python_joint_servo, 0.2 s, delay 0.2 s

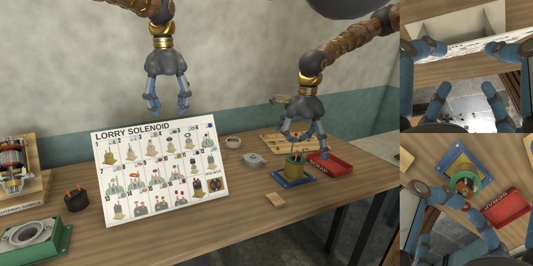R joints 29 83 -115 132 -113 76 16, 410 -28 165, 0 0 -100, 1 -100 0, 12, tips 0 -16 163, 122 0 174, 0 15 163, -122 0 174. L joints 81 98 -98 125 -88 79 -14, 519 426 328, -1 0 -100, 54 -84 0, 86, tips 0 52 179, 53 0 179, 0 -53 179, -53 0 179. Torso joints 456. Base. Camera -191 553 569, 86 -28 -43, -32 -95 -3
right.servo_j([0.503, 1.451, -2.013, 2.297, -1.968, 1.334, 0.286])
right.gripper.move(0.012)
right.move_thumb(0.000, -0.016, 0.163)
right.move_index(0.122, 0.000, 0.174)
right.move_middle(0.000, 0.015, 0.163)
right.move_ring(-0.122, 0.000, 0.174)
left.servo_j([1.409, 1.711, -1.706, 2.181, -1.531, 1.381, -0.238])
left.gripper.move(0.086)
left.move_thumb(0.000, 0.052, 0.179)
left.move_index(0.053, 0.000, 0.179)
left.move_middle(0.000, -0.053, 0.179)
left.move_ring(-0.053, 0.000, 0.179)
torso.move(0.456)
base.move(0.000, 0.000, 0.000)

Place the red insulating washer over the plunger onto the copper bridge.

right.servo_j([0.503, 1.442, -2.023, 2.287, -1.977, 1.325, 0.280])
right.gripper.move(0.000)
right.move_thumb(0.000, -0.014, 0.161)
right.move_middle(0.000, 0.011, 0.160)
left.servo_j([1.410, 1.711, -1.706, 2.181, -1.531, 1.381, -0.239])
